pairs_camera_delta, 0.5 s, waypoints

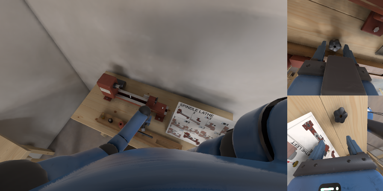R 459 386 793, -18 54 82, -57 62 -54, 70. L 6 212 941, 0 50 86, 96 25 -14, 58. Base. Camera 1718, 0 -50 -86

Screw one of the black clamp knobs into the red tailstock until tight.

R: position x=+0 y=+0 z=+0 | L: position x=-1 y=+4 z=+5 rotation rx=+0.1 ry=+0.0 rz=+0.0 grip=-40 | base forward=+0 left=+0 turn_left=+0.0
